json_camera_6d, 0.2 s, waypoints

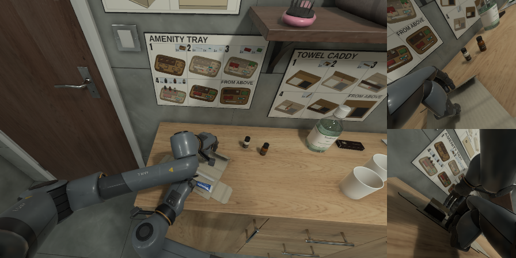R -22 194 618, 37 6 93, 37 -92 -9, 0, tips 23 44 81, 23 44 122, 6 44 75, -13 40 67. L 65 98 688, 14 63 76, -50 71 -49, 37, tips 17 -20 124, 26 -72 124, 6 -76 125, -15 -73 121. Base. Camera 1387, 0 -71 -71
{"right": {"position": [-0.022, 0.194, 0.618], "rotation": [-0.850, -0.375, 0.370, 0.371, -0.925, -0.085], "gripper": 0.000, "thumb": [0.023, 0.044, 0.081], "index": [0.023, 0.044, 0.122], "middle": [0.006, 0.044, 0.075], "ring": [-0.013, 0.040, 0.067]}, "left": {"position": [0.065, 0.098, 0.688], "rotation": [0.853, 0.317, -0.416, -0.504, 0.710, -0.492], "gripper": 0.037, "thumb": [0.017, -0.020, 0.124], "index": [0.026, -0.072, 0.124], "middle": [0.006, -0.076, 0.125], "ring": [-0.015, -0.073, 0.121]}, "base": [0.000, 0.000, 0.000]}

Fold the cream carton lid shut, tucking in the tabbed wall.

{"right": {"position": [-0.020, 0.199, 0.624], "rotation": [-0.849, -0.366, 0.380, 0.367, -0.927, -0.074], "gripper": 0.000, "thumb": [0.023, 0.044, 0.080], "index": [0.022, 0.034, 0.117], "middle": [0.006, 0.043, 0.075], "ring": [-0.013, 0.040, 0.067]}, "left": {"position": [0.060, 0.105, 0.688], "rotation": [0.859, 0.313, -0.405, -0.510, 0.589, -0.627], "gripper": 0.033, "thumb": [0.017, -0.021, 0.123], "index": [0.025, -0.068, 0.124], "middle": [0.006, -0.071, 0.124], "ring": [-0.015, -0.071, 0.121]}, "base": [0.000, 0.000, 0.000]}
